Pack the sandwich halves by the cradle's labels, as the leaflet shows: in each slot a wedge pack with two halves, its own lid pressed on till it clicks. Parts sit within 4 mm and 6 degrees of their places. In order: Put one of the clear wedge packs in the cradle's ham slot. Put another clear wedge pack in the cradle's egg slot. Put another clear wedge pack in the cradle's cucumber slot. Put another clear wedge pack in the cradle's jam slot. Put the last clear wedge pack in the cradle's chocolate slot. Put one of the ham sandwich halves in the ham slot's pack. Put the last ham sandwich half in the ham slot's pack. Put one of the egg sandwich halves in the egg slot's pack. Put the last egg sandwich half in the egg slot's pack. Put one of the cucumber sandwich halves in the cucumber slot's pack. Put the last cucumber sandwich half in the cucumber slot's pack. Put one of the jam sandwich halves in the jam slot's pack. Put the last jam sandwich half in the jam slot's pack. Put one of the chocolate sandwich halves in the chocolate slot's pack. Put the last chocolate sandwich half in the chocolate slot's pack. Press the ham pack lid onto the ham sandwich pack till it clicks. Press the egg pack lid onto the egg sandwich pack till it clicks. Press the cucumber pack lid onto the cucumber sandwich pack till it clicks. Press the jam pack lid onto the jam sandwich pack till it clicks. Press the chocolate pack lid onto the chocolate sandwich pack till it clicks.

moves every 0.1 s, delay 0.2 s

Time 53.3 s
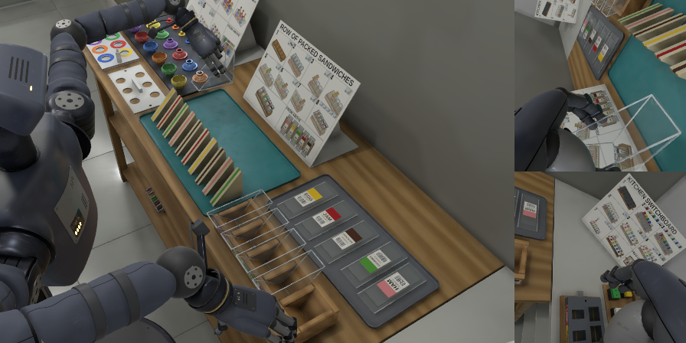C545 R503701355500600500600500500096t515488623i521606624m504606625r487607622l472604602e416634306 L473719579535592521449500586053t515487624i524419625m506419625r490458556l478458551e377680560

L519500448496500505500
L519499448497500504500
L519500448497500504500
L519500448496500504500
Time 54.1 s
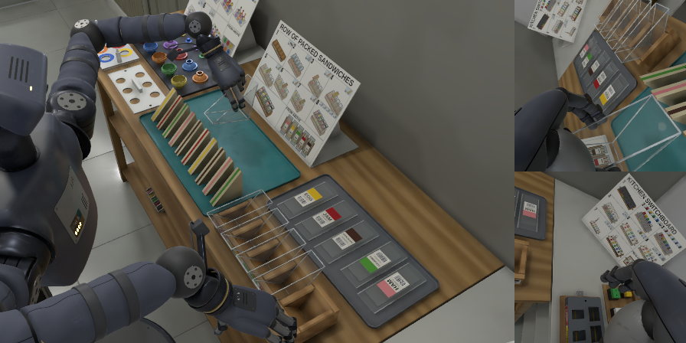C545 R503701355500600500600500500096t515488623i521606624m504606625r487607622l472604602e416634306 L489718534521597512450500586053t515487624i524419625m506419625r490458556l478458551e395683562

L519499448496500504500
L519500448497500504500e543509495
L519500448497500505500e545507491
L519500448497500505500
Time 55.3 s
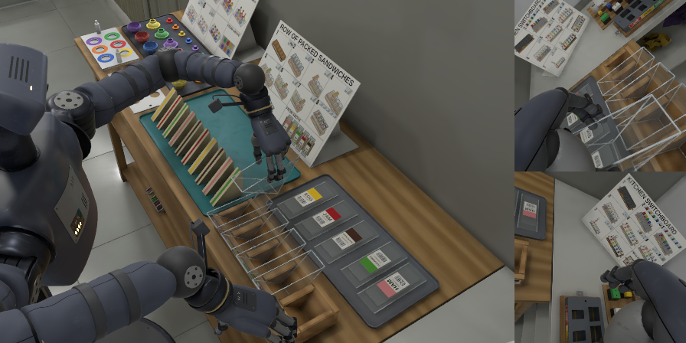C545 R503701355500600500600500500096t515488623i521606624m504606625r487607622l472604602e417633306 L513719463497600498449500586053t515487624i524419625m506419625r490458556l478458551e452693541

L519500448496500504500
L519500448497500505500
L519500449497500505500
L518501449497500504500
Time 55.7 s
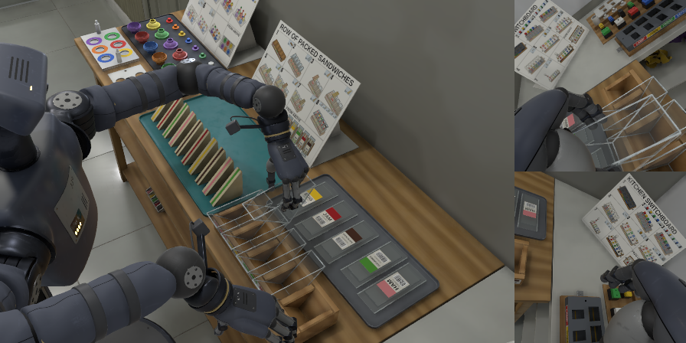C545 R503701355500600500600500500096t515488623i521606624m504606625r487607622l472604602e416634306 L520719443491599494450501586053t515487624i524419625m506419625r490458556l478458551e466693524

L518501448497500504500
L519502449497500504500e518496451
L518509451497500503500e514499452
L517518454497499503500e510505453
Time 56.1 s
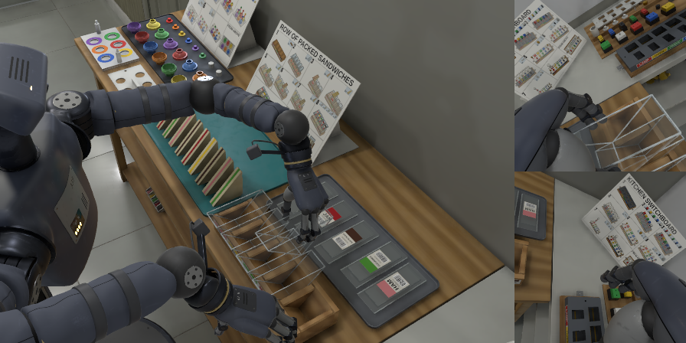C545 R503701355500600500600500500096t515488623i521606624m504606625r487607622l472604602e416634306 L527719421483598490450500587053t515487624i524419625m506419625r490458556l478458551e476692502

L513532465497499503500e505514463
L509540478
L504536490499500500500
L501524498
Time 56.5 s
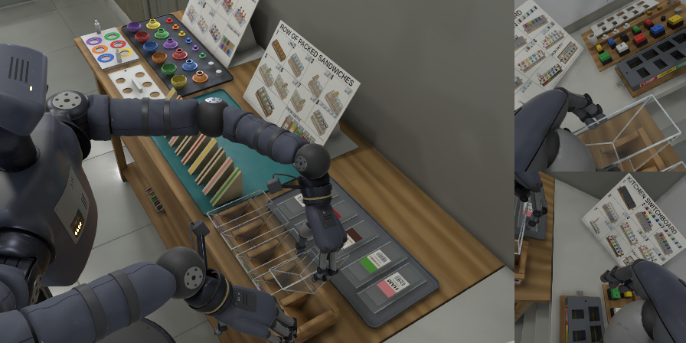C545 R503701355500600500600500500096t515488623i521606624m504606625r487607622l472604602e416634306 L533729403478597487449500586053t515487624i524419625m506419625r490458556l478458551e479697486

L500511501
L500504501
hold
hold
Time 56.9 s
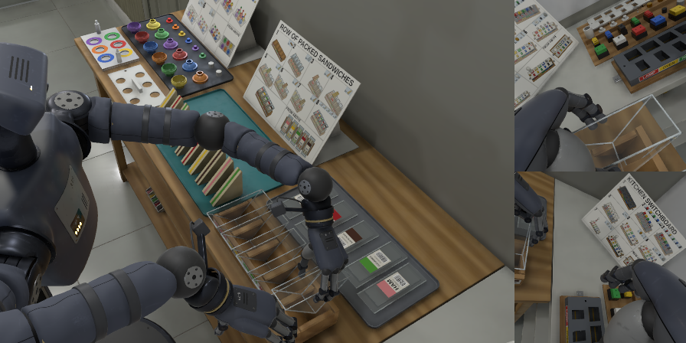C545 R503701355500600500600500500096t515488623i521606624m504606625r487607622l472604602e416634306 L534738401478597486449501586053t515487624i524419625m506419625r490458556l478458551e478700485

L499506500501499500500
L498512500502499500500
L498519500
L500523500
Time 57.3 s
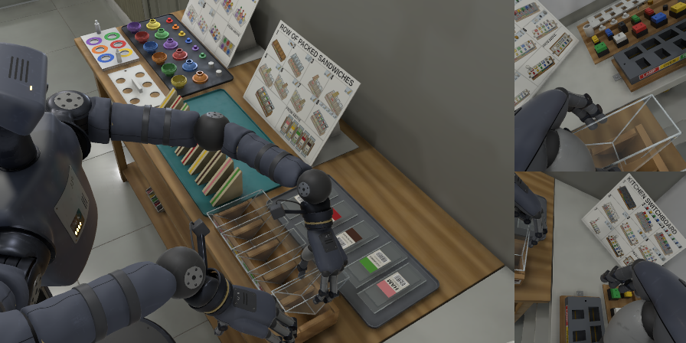C545 R503701355500600500600500500096t515488623i521606624m504606625r487607622l472604602e416634306 L534741401478597487449500586053t515487624i524419625m506419625r490458556l478458551e478701485

L500525500
L500522500t501489499i499506500m500506499r500499500
L500517500t500496500i500502500m500502500
L500510500t500501500i500499500m500499500r500501500
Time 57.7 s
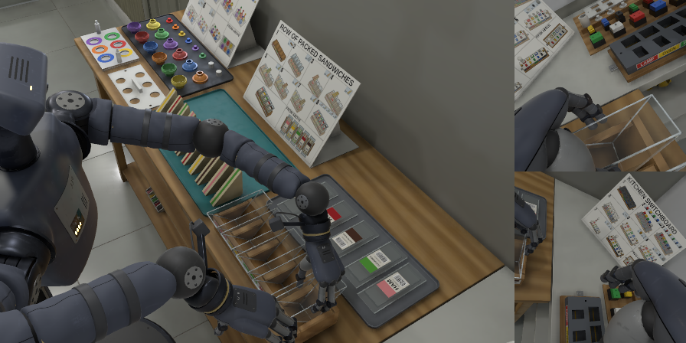C545 R503701355500600500600500500096t515488623i521606624m504606625r487607622l472604602e416634306 L534751401478597488449499586053t515487624i524419625m506419625r490458556l478458551e477707484

L499504500t500502500i500498500m500498500r500501500
Lt500503500i500497500m500497500
L500500500t500504500i500496500m500496500
Lm500497500r500500501l500500501
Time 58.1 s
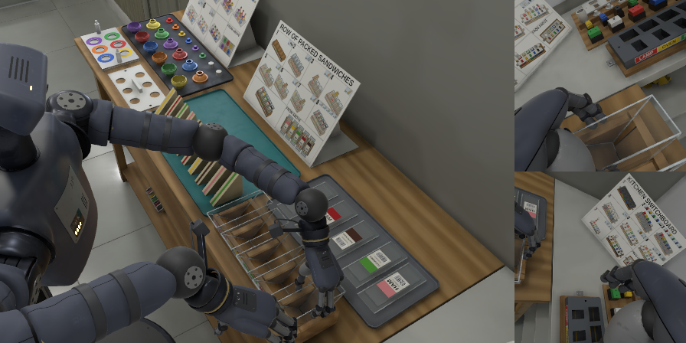C545 R503701355500600500600500500096t515488623i521606624m504606625r487607622l472604602e416634306 L534753401478597488449499586058t515490624i524417625m506417625r490458556l478458551e476708484

Lr500500503l500501503
hold
L500499500l501501502
L500494500r500501501
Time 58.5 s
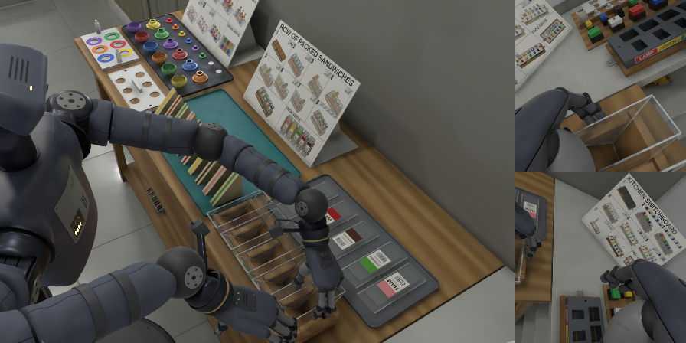C545 R503701355500600500600500500096t515488623i521606624m504606625r487607622l472604602e416634306 L534753401478597488449499586064t515493624i524414625m506414625r490458559l478459553e476708484

L500488500e502490503
L500479501r500501503l500500502
L500473501r500501504
L500475500r500500504
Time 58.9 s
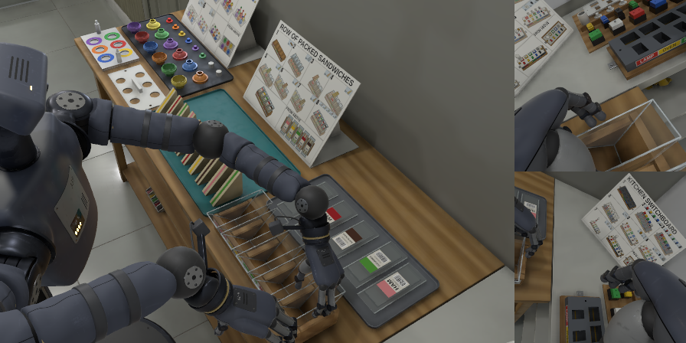C545 R503701355500600500600500500096t515488623i521606624m504606625r487607622l472604602e416634306 L534748401478597488449499586064t515493624i524414625m506414625r490459560l479460554e477705484

L500483500r500500502l500500502
L499492500r500500502
Lr500500502l500500502
hold
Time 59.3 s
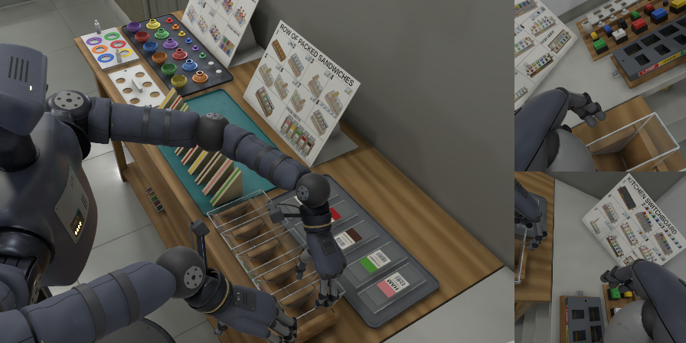C545 R503701355500600500600500500096t515488623i521606624m504606625r487607622l472604602e416634306 L534741401478597488449499586064t515493624i524414625m506414625r490460564l478460557e478701485

hold
Li499499500m500501500
Lt501504501i498494501m499512496
Lt500511500i495487500m499533479l500501501
Lt500516499i493485499m499538461
Lt500514498i494488498m500527460l501501501
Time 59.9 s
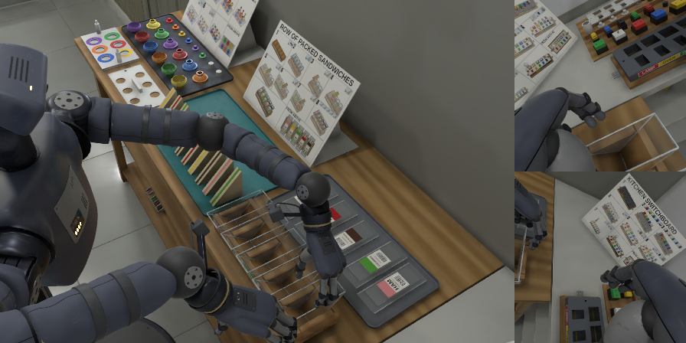C545 R503701355500600500600500500096t515488623i521606624m504606625r487607622l472604602e416634306 L534741401478597488449499586065t515496625i522409626m506422623r490460566l478460558e478701485

Li498494498m501509475
Li498498499m501502491
Lm501501494
Lt500501500i499497499m500500495
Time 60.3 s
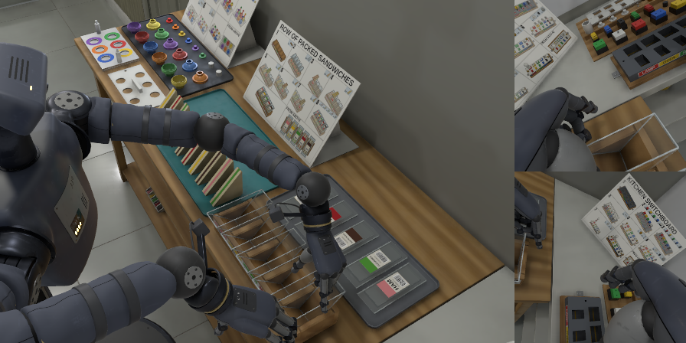C545 R503701355500600500600500500096t515488623i521606624m504606625r487607622l472604602e416634306 L534741401478597488449499586070t515511623i516397625m506456579r490460566l479461559e478701485

L499500502t500491501i500505501
L496500508501500499500t500484501i500512501m500500499
L490501517501500498500t500486501i500512501
L482501529502500496500i500511500
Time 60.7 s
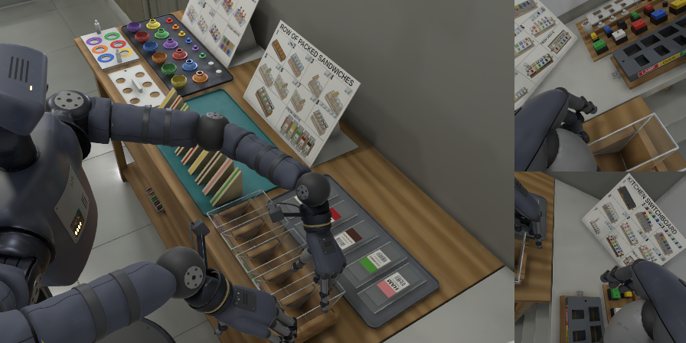C545 R503701355500600500600500500096t515488623i521606624m504606625r487607622l472604602e416634306 L533741402478597488449499586066t515508624i515400625m506456574r490460566l479461559e478701487

L476502541503500495500i500511500
L473502546504500494500t500498498i500511500e484499555
L472501547504500493500t500491500i500511500e480495555
L472501547504501493500t500489500i500510500e476497552
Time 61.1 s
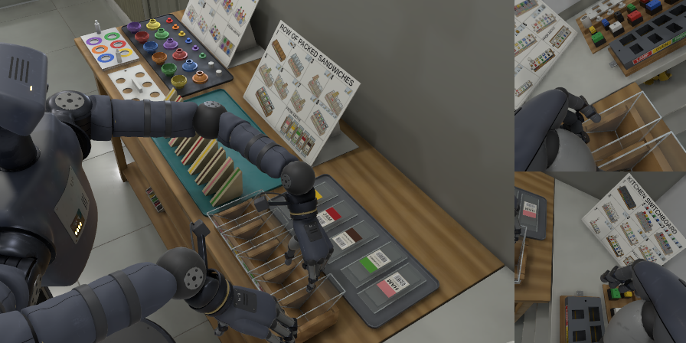C545 R503701355500600500600500500096t515488623i521606624m504606625r487607622l472604602e416634306 L526742416485598491448500586045t515496625i515416626m506456574r490460566l479461559e473702507

L472502547504501494500t500489500i500505500
L472502548505500494500t500491500i500504500
L472502548504500494500t500501500i500504500
L471502548504500494500t500497499i500509498m500500499r500500499l500500499
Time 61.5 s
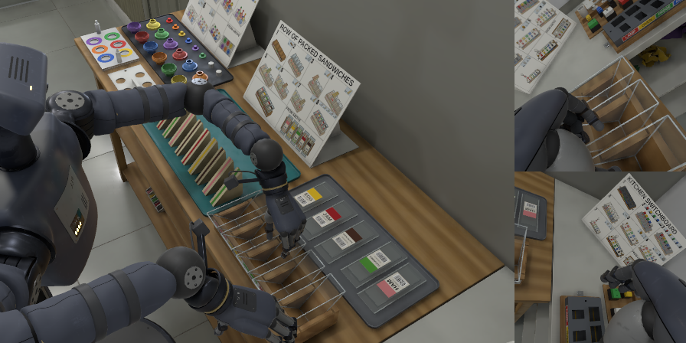C545 R503701355500600500600500500096t515488623i521606624m504606625r487607622l472604602e416634306 L514742436496600497449500586028t515484625i515426626m506457574r490460566l479461559e462701529

L471502547504501494500t500499500i500501500m499500500r499500500l500500501
L472502547505501494500t500493499i500504499m500500499r500500499l500500499
L472502547505500494500t500497500i500496500m500500501r500500501l500500501
L472502547504500494500t500498500i500497500
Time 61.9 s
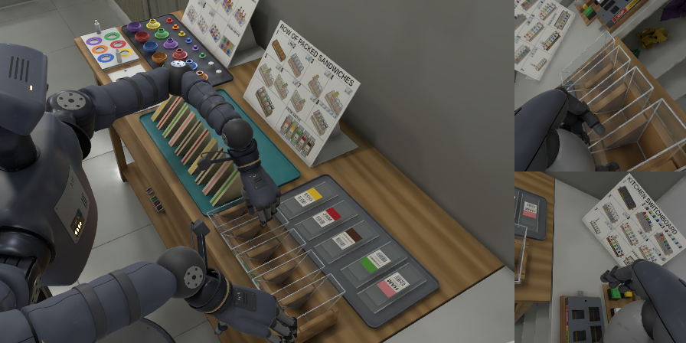C545 R503701355500600500600500500096t515488623i521606624m504606625r487607622l472604602e416634306 L502743457506600503449501586022t515481624i515431625m506457574r490460566l479461559e444700546

L472502547504500494500
L472502547504500494500
L472502547504500494500
L472503547504500494500
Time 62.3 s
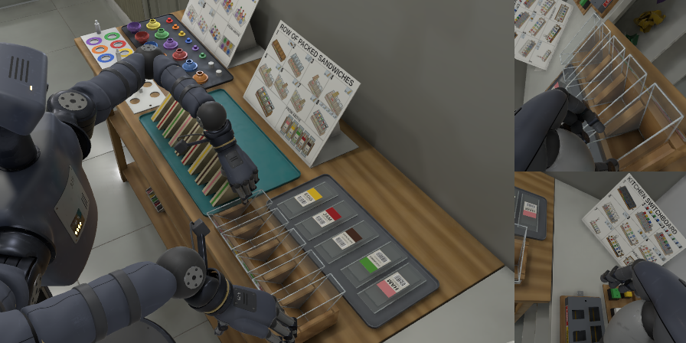C545 R503701355500600500600500500096t515488623i521606624m504606625r487607622l472604602e416634306 L491744478516598509449500586021t515479624i516428625m506457574r490460567l479461560e420694558

L473504547504500494500
L474507545504500494500
L478511539504500495500e454481497
L488515524
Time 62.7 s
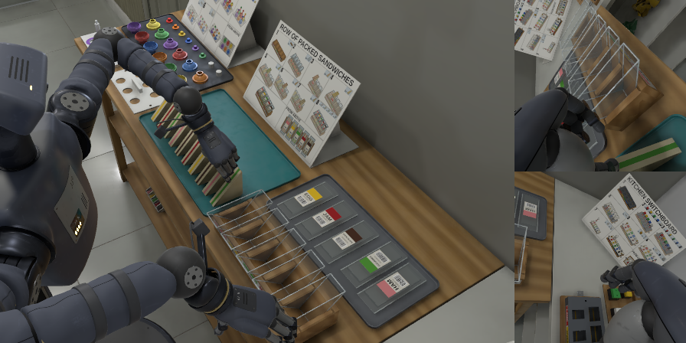C545 R503701355500600500600500500096t515488623i521606624m504606625r487607622l472604602e416634306 L479745498525596515449500586021t515479624i516428625m506457575r490460567l479461560e393683562

L497516510501500499500
L501511503
hold
hold
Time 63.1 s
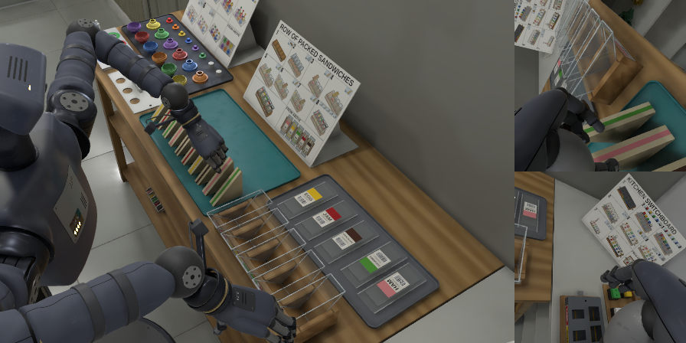C545 R503701355500600500600500500096t515488623i521606624m504606625r487607622l472604602e416634306 L475751507529594517449500586021t515479624i516428625m506457575r490460567l479461560e387681562

hold
L499500500
L500501500
L501506501500501500500
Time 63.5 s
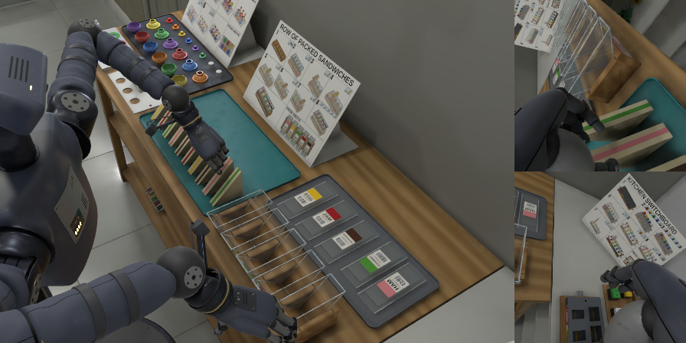C545 R503701355500600500600500500096t515488623i521606624m504606625r487607622l472604602e416634306 L475751507529594518449500586021t515479624i516428625m506457575r490460567l479461560e387681562

L501513501
L502519501
L503521502t500495500i499504500
L502519501
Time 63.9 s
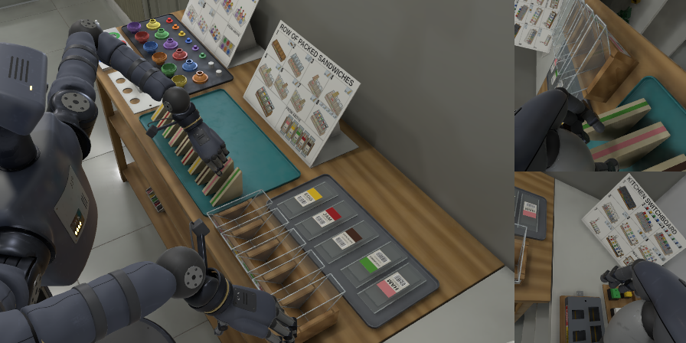C545 R503701355500600500600500500096t515488623i521606624m504606625r487607622l472604602e416634306 L476755508529594517450500586021t515479624i516428625m506457575r490460567l479461560e390682562

L501514501t500495500i500504500
Lt500496500i500505500
L500502500t500496500
Lt500499500i500501500
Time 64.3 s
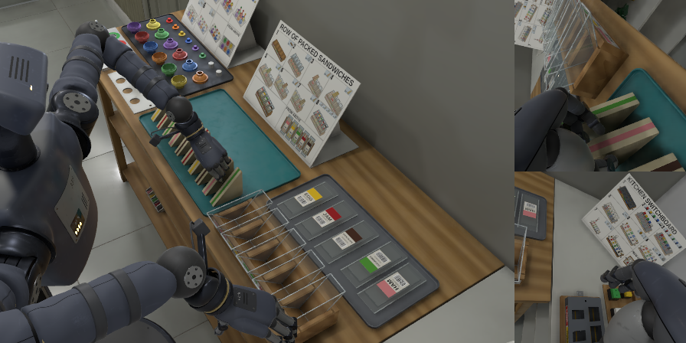C545 R503701355500600500600500500096t515488623i521606624m504606625r487607622l472604602e416634306 L477763508529594517450500586014t515473624i515432625m506457574r490460567l479461560e392684562

Lt500495499i501505499m500500499r500500498l500500499
Lt501491498i502509498m500500497r500500497l500500497
Lt501489497i501511497r500500497l501500497
Lm500500497r500500497
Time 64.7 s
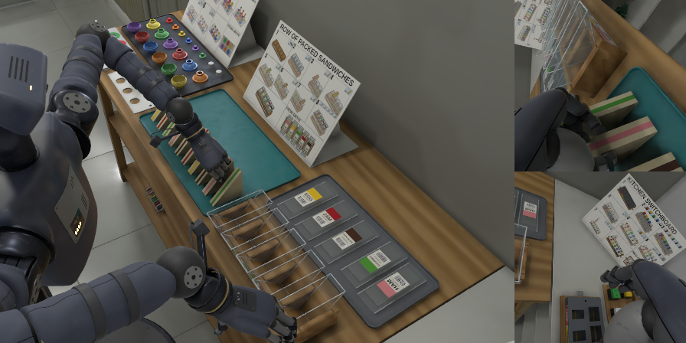C545 R503701355500600500600500500096t515488623i521606624m504606625r487607622l472604602e416634306 L477763508529594517450500586009t515471624i516436625m506457573r490460565l479461559e392684562

Lt501489497i501510497m500500497r500500497l501499497
Lm500500497r500500497
Lt500491498m500500497r500500497l500500498
Lm500500497r500500497l500500498
